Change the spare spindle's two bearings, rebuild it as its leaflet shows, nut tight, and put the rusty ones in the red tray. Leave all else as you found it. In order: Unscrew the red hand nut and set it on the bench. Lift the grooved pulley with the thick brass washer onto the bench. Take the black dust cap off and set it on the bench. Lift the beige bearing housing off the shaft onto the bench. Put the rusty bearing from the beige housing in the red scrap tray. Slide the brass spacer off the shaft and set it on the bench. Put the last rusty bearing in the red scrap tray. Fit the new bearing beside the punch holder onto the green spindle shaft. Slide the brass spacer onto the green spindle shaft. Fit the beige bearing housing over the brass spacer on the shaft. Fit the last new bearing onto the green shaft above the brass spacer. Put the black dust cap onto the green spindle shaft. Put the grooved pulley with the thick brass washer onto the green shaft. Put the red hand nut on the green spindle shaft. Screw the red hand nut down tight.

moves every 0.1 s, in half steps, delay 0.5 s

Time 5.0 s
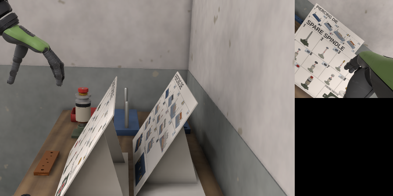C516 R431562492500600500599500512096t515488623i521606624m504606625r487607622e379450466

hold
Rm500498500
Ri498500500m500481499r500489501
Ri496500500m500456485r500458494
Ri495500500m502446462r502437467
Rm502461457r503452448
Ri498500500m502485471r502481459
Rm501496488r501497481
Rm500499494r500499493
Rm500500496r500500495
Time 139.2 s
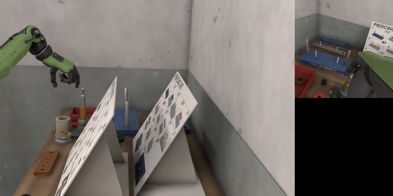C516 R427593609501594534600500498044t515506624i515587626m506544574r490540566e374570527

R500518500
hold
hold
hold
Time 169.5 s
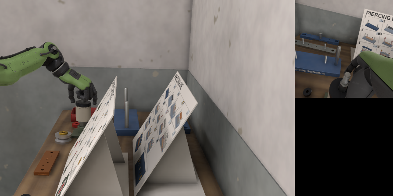C516 R445604603507594534598500480046t515505625i515588626m506544574r490540566e380567526

R492478490495506502500
R484504482494502504500
R479524478492496503500
R471544467490490502500
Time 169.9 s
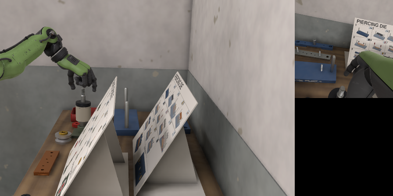C516 R444591603510594533595500470046t515505625i515588626m506544574r490540566e384565529

R464558458488484503500
R459570451485478504500
R460574452485474504500
R465576460488470503500
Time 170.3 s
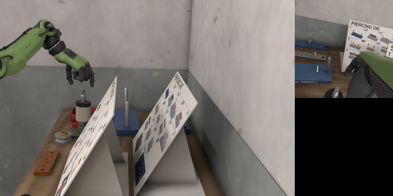C516 R442588600510595530594500467046t515505625i515588626m506544574r490540566e386564529

R472578470490466502500
R480576480493466501500
R489572486496472500500
R494556493498480499500
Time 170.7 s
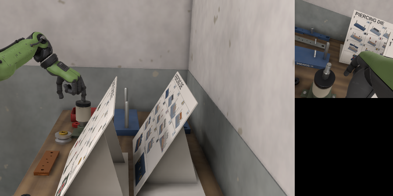C516 R435600591505598522598500479046t515505625i515588626m506544574r490540566e381564519

R496538498500486500500
R497520501
hold
hold
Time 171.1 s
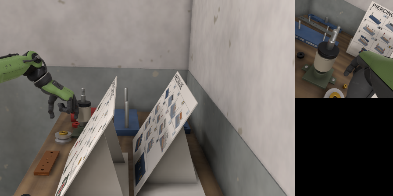C516 R430616585500599515600500502046t515505625i515588626m506544574r490540566e374562510

R500498500
R500500500
R500508500500498500500
R502518501500496500500
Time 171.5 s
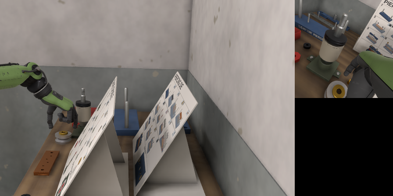C516 R429623585498599515599500510046t515505625i515588626m506544574r490540566e371563509

R502526501500494500500
R502530501500492500500
R500526500500494500500
R500520500500496500500
R500510500
R500504500
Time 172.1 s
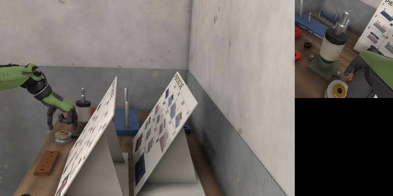C516 R429624585498599515599500511046t515505625i515588626m506544574r490540566e370564510

hold
hold
Rt500507500i500494500
Rt500510500i500490500
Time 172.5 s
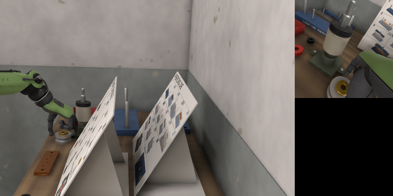C516 R429630585497599515599500516046t515505625i515588626m506544574r490540566e369565511

Rt500510500i500490500
Rt500503500i500496500
Ri500496499
Rt500510499i501489498m500500497r500500498
Rt501518498i502481497r500500497
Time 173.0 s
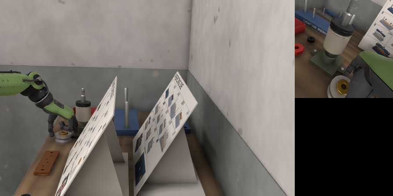C516 R429630585497599515599500516040t515509625i515584626m506544574r490540566e369565511

Rt501519497i502481497m500500497r500500497
Rt501521496i502479496m500500497r500500497
Rm500500497r500500497
Rm500500497r500500497
Rm500500497r500500497
hold
Rm500500497r500501498
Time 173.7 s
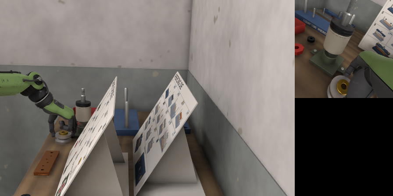C516 R429630585497599515599500516033t515513625i516578625m506544571r490540563e369565511

R500492500
R500478500500504500500m500500497r500501498
R498458499500510500500
R498436499500516500500
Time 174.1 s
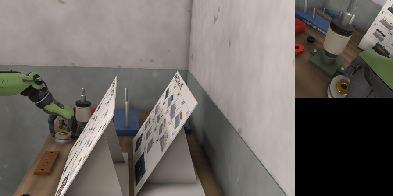C516 R429630585497599515599500516033t515513624i516578625m506544567r490541559e369565511

R497418501500524500500t502521497m500501499r499501499
R497406501500530500500
R499406502500534500500
R499412502500536500500
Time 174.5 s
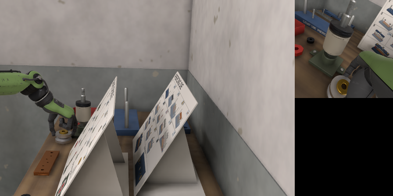C516 R430629585498599515599500515033t515513624i516578625m506544564r490542557e369565511

R503414508499536502500
R511412516497534501500
R523412532500526500500
R537418549500516500500
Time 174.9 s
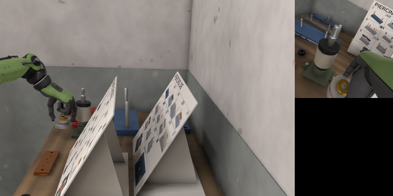C516 R429613585500599515600500499034t515513624i516578625m506545562r489543555e374561509

R546432558499504502500
R548448559499494502500
R542468552500490500500
R535486544500488500500
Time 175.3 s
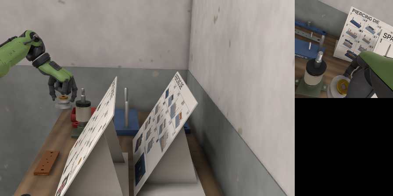C516 R430596586504599515597500474034t515513624i516578625m506545562r489543555e380562516

R524502530500488500500
R512516516501490498500
R504520506501492498500
R500512500
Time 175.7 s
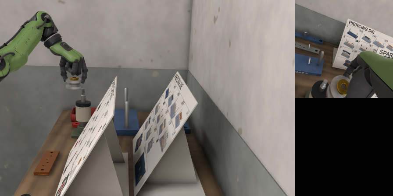C516 R439582597504599514595500469034t515513624i516578625m506545562r489543555e389564533

hold
hold
hold
R499508502500498500500
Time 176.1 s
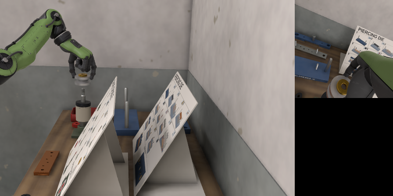C516 R444581604503599514597500477034t515513624i516578625m506545562r489543555e390564540

R499520502500496500500
R499534502500492500500
R497542501500490500500
R498548499500490500500
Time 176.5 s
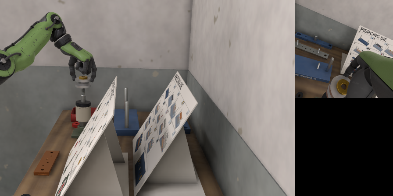C516 R444583604503599514598500479034t515513624i516578625m506545562r489543555e389564539

R498546499500490500500
R499538502500492500500
R499526502500494500500
R500514500501496498500
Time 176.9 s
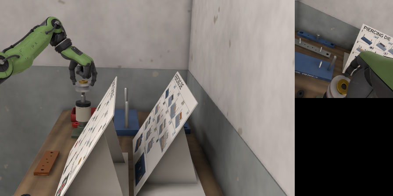C516 R445588604503599515599500483034t515513624i516578625m506545562r489543555e388565538

hold
hold
hold
R499500502t502516498i501484498
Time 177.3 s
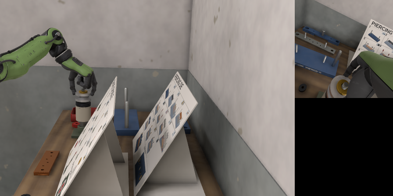C516 R444597604501599514599500489034t515513624i516578625m506545562r489543555e384567535

Rt501505500i500495500
Rt500499500i500501500
Rt500498500i500502500
Rt500497500i500503500
Rt500496500i500503500
Rt500494500i500507500m500499505r500498505
Rt500496500m500498507r500499505
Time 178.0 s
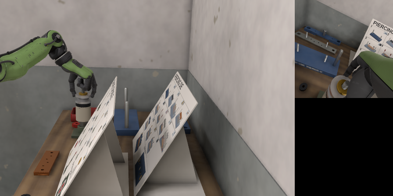C516 R444598604502599515600500490035t515512624i515579626m506545562r489543555e384567535

Rm500499508r501499505
Rm500500506r501499506
Rm500500504
Rm500500503
R500498500r500500501
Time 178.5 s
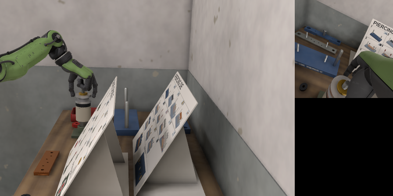C516 R444598604502599515600500490044t515506624i515586626m506544565r489541558e384567535

R500486500500504500500r500500501
R500472500500508500500
R500454500500510500500
R497446501500512500500
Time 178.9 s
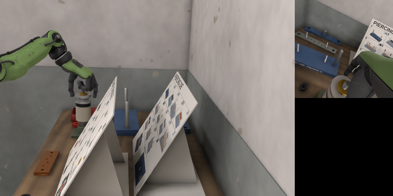C516 R444598604502599515600500490046t515505624i515588625m506543573r490540565e384567535

R495450506497506501500
R494466513497496501500
R491492520496484500500
R488514527496474500500
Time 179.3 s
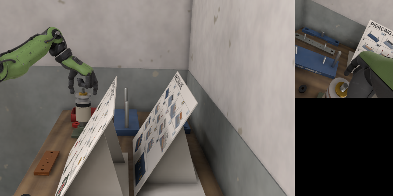C516 R444595604502599515599500487046t515505624i515588625m506543574r490540566e385567535

R485526533493468501500
R484530536493466501500
R483532538494466499500
R483534538494466499500
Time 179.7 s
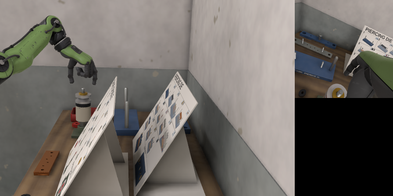C516 R444586605502599514599500486046t515505624i515588625m506543574r490540566e388565539

R481538538494466499500
R480544539494466499500
R481554538495466498500
R484564536495466498500
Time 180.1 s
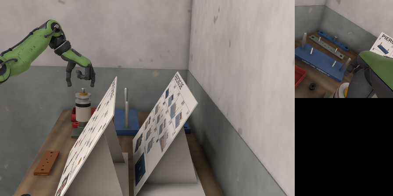C516 R441591612499600509600500508046t515505624i515588625m506543574r490540566e384568543

R484582530495470498500
R487594525496474498500
R492592514499482497500
R496578505501488498500
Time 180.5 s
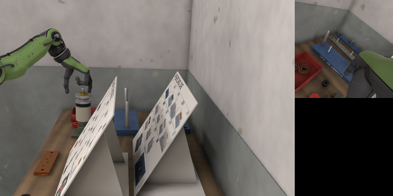C516 R437599620498600504595500532046t515505624i515588625m506543574r490540566e379571547

R497558501
R500538500500496500500
R500518500
R500506500
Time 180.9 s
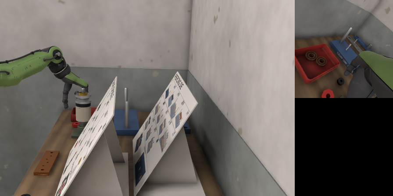C516 R434617625499600500586501550046t515505624i515588625m506543574r490540566e373574551

hold
hold
R502512501t500508500i500492500
R504526502t500503500i500498500
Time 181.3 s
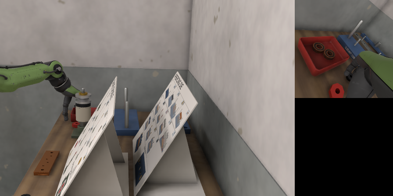C516 R434627626500600500584500555046t515505624i515588625m506543574r490540566e371574552

R504534502500498500500t500509500i500492500m500500498r500500498
R502530501t500504500i500495500m499500500r499500500
R500518500m500500501r500500501
Rt500498500i500499500r500500501
Rt500507499i500492499m500500499r500500499
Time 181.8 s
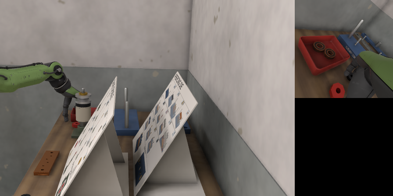C516 R434628626500600500584500555043t515507624i515586626m506543574r490540566e371574552

Rt500502500i500499500m500501500r500501500
Rt500505500i500495500m500500499r500500499
Rt500502500m500500501r500500501
Rt500510500i500488500
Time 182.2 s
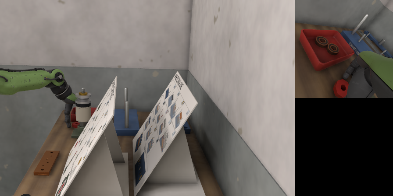C516 R435634626500600500583500555033t515514624i515579626m506543574r490540566e371574554

Rt500511500i500495500
Rt500509500i500494500
Rt500502499i501494498m500500499r500500499
Rt500506498i501487497m500500497r500500497
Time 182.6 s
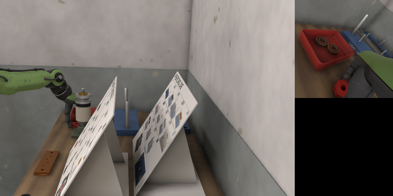C516 R435634626500600500583500555028t515517624i515575625m506544574r490541565e371574554

Rt501512496i502484495
Ri502487497m500500497r500500497
Rt501516497i502486497m500500497r500500497
Rm500500497r500500497
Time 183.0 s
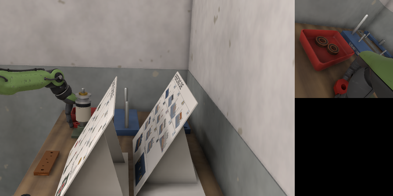C516 R435634626500600500583500555018t515524625i515570626m506543574r490540566e371574554

Rm500500497r500500497
hold
Ri502485496m500500497r500501497
hold
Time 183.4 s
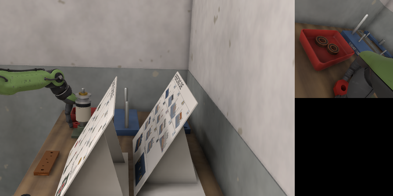C516 R435634626500600500583500555018t515522624i515567625m506544571r490540563e371574554

Rm500500497r500501498
R500498500
R500486500t502514497m500501498r500501499
R500470500500502500500
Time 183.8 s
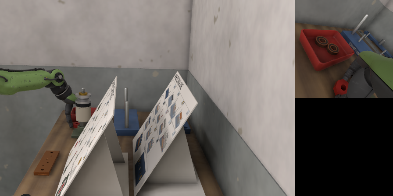C516 R435634626500600500583500555018t515523624i515567626m506544567r490541559e371574554

R500448500500504500500
R500430500500506500500
R500412500500508500500
R500400500500510500500
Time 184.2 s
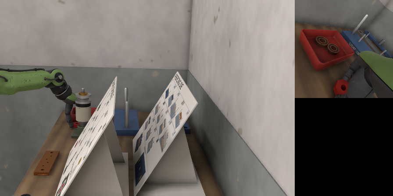C516 R435634626500600500583500555018t515523624i515567626m506544564r490542557e371574554

R500394500500512500500
R502396496500514500500
R509402480500520500500
R516412464499526502500
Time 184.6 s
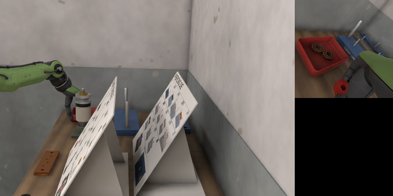C516 R435625626500600500585500553018t516523624i515567626m506545563r490543556e371574552

R522432451499532502500
R525450445500534500500
R525466443500534500500
R525474445497534501500
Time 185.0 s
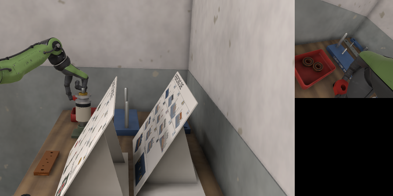C516 R435604625500600501589500546018t516523624i515567626m506545563r490543556e375573552

R525480450497532501500
R521486457500528500500
R514502469500518500500
R507516484500508500500
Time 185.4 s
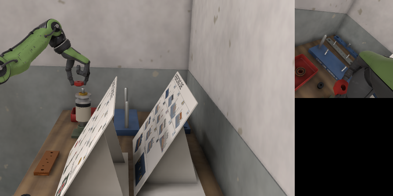C516 R439589616500600501596500526018t516523624i515567626m506545563r490543556e383569548

R503514493
hold
hold
hold
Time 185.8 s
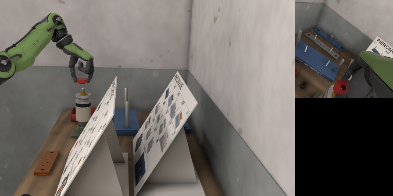C516 R444585606500600500600500504018t516523624i515567626m506545563r490543556e389565543

R500508500500498500500
R500518500500496500500
R498522499500496500500
R500520500500496500500
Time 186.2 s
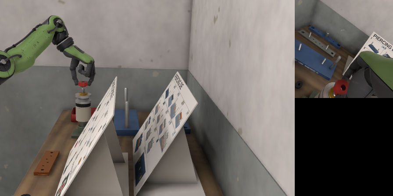C516 R445587604500600500600500500018t516523624i515567626m506545563r490543556e389565541

hold
hold
hold
R499502502t500511498i501489497
Rt500504499i500496499
